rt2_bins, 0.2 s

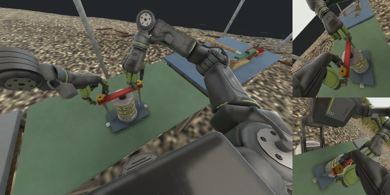R 417 -120 979, 0 0 -100, -64 77 0, 43, tips 15 18 124, 24 75 125, 6 76 125, -10 40 66, -21 40 59. L 391 56 979, 1 0 -100, -63 77 0, 44, tips 15 -17 124, 24 -76 125, 6 -76 125, -10 -41 66, -21 -39 59. Base. Head -22 52. Camera 92 -28 1291, 57 -23 -79, -38 -93 0

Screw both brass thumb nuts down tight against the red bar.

0 128 128 127 129 128 180 141 128 128 128 128 128 128 128 128 128 128 128 128 128 128 128 127 127 128 128 128 179 140 128 128 128 128 128 128 128 128 128 128 128 128 128 128 128 128 128 128 128 128
